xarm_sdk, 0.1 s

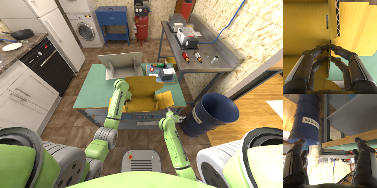R 430 -280 828, 59 -50 -64, 65 76 0, 126, tips 18 -74 147, 18 74 146, -18 74 147, -18 -74 147. L 554 130 850, 22 1 -97, -4 100 0, 0, tips 19 6 146, 18 -7 146, -18 -9 146, -18 5 145. Base. Head 0 54. Camera 104 0 1559, 58 0 -81, 0 -100 0
right.set_servo_cartesian([429.7, -280.2, 827.9, -179.9, 50.5, 139.8])
right.set_gripper_position(850)
right.move_thumb(18.5, -74.0, 146.8)
right.move_index(18.4, 74.0, 146.4)
right.move_middle(-18.4, 74.3, 146.7)
right.move_ring(-18.4, -74.4, 146.8)
left.set_servo_cartesian([553.7, 129.8, 850.3, -179.9, 12.9, -178.0])
left.set_gripper_position(0)
left.move_thumb(18.6, 6.5, 146.0)
left.move_index(18.4, -6.7, 145.7)
left.move_middle(-18.4, -8.6, 145.6)
left.move_ring(-18.4, 4.8, 145.3)
base.move(0.0, 0.0, 0.0)
head.move(0.1, 54.4)

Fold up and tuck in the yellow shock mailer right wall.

right.set_servo_cartesian([430.1, -280.2, 827.8, -179.9, 50.5, 139.7])
right.move_index(18.4, 74.0, 146.5)
right.move_middle(-18.4, 74.5, 146.2)
right.move_ring(-18.4, -75.3, 146.7)
left.set_servo_cartesian([557.1, 129.7, 851.3, -180.2, 8.6, -178.0])
left.move_thumb(18.6, -7.6, 138.6)
left.move_index(18.4, 14.7, 134.1)
left.move_middle(-18.4, 12.1, 135.1)
left.move_ring(-18.4, -14.5, 134.7)
base.move(-0.1, 0.0, 0.0)
